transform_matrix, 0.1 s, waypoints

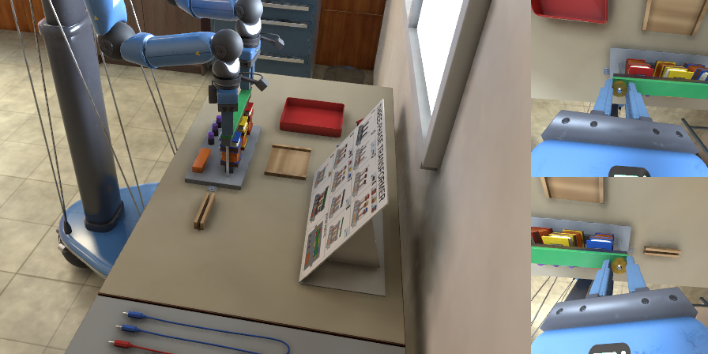R 456 -308 962, 0 1 -100, 27 -96 -1, 27. L 457 -52 962, -1 1 -100, -11 -99 0, 26. Base. Camera 716 -1419 1672, -11 79 -61, 99 17 4
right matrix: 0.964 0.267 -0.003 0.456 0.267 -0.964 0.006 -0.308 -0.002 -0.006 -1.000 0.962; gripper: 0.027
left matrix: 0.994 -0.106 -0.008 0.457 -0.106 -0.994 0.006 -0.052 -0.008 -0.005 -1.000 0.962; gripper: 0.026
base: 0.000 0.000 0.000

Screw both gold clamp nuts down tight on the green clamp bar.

right matrix: 1.000 -0.027 -0.008 0.456 -0.027 -1.000 0.000 -0.308 -0.008 0.000 -1.000 0.963; gripper: 0.039
left matrix: 0.920 -0.392 -0.006 0.457 -0.392 -0.920 0.008 -0.051 -0.009 -0.005 -1.000 0.963; gripper: 0.040
base: 0.001 0.000 0.000
